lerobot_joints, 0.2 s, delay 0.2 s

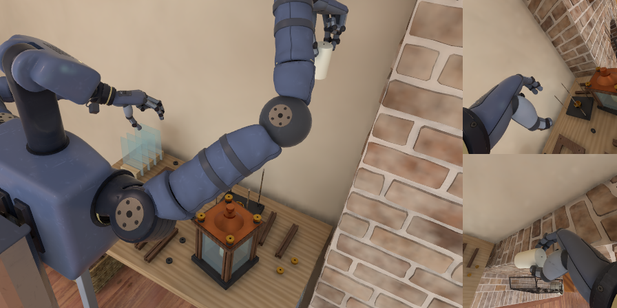R joints -42 141 91 63 72 -108 24, 545 -374 1664, 1 -26 -97, 95 -29 8, 37, tips 15 20 124, 24 72 125, 6 72 125, -10 42 57, -21 40 53. L joints 73 68 -71 133 60 -37 31, 480 116 1304, 33 -33 -88, -62 63 -47, 66, tips 15 -6 124, 24 -87 125, 6 -87 125, -10 -41 66, -22 -39 60. Torso joints 926. Base. Camera -320 -606 1994, 71 36 -61, 50 -86 7
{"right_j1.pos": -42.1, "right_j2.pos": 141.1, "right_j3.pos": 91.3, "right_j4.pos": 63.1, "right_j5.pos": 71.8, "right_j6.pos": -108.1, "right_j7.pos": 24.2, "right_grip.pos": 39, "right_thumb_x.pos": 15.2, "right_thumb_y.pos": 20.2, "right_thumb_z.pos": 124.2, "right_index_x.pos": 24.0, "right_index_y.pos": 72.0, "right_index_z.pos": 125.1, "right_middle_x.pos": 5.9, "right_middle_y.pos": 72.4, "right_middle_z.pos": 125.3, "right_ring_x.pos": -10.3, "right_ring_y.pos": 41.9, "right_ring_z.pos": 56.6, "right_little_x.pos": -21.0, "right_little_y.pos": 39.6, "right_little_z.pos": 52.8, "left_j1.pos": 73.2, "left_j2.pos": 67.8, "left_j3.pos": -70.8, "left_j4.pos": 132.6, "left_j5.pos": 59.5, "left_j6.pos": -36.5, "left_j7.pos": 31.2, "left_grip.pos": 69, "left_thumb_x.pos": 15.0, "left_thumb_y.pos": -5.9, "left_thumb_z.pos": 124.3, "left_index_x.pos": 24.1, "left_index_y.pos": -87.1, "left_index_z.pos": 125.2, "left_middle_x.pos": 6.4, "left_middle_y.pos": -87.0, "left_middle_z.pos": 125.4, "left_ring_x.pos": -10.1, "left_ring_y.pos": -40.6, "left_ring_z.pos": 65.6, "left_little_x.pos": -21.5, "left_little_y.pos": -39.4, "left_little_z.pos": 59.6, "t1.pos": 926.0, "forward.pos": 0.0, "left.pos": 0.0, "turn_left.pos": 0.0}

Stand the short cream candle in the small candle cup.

{"right_j1.pos": -40.3, "right_j2.pos": 128.2, "right_j3.pos": 87.9, "right_j4.pos": 73.9, "right_j5.pos": 75.9, "right_j6.pos": -100.7, "right_j7.pos": 21.1, "right_grip.pos": 23, "right_thumb_x.pos": 16.1, "right_thumb_y.pos": 37.2, "right_thumb_z.pos": 120.6, "right_index_x.pos": 22.8, "right_index_y.pos": 62.7, "right_index_z.pos": 123.2, "right_middle_x.pos": 5.9, "right_middle_y.pos": 64.0, "right_middle_z.pos": 123.0, "right_ring_x.pos": -10.6, "right_ring_y.pos": 42.2, "right_ring_z.pos": 56.0, "right_little_x.pos": -20.2, "right_little_y.pos": 39.4, "right_little_z.pos": 53.2, "left_j1.pos": 73.3, "left_j2.pos": 67.8, "left_j3.pos": -70.8, "left_j4.pos": 132.8, "left_j5.pos": 59.5, "left_j6.pos": -36.7, "left_j7.pos": 31.4, "left_grip.pos": 68, "left_thumb_x.pos": 15.1, "left_thumb_y.pos": -6.4, "left_thumb_z.pos": 124.3, "left_index_x.pos": 24.1, "left_index_y.pos": -87.3, "left_index_z.pos": 125.2, "left_middle_x.pos": 6.3, "left_middle_y.pos": -87.2, "left_middle_z.pos": 125.4, "left_ring_x.pos": -10.2, "left_ring_y.pos": -40.6, "left_ring_z.pos": 65.7, "left_little_x.pos": -21.2, "left_little_y.pos": -39.0, "left_little_z.pos": 59.2, "t1.pos": 925.6, "forward.pos": 0.1, "left.pos": 0.0, "turn_left.pos": 0.0}
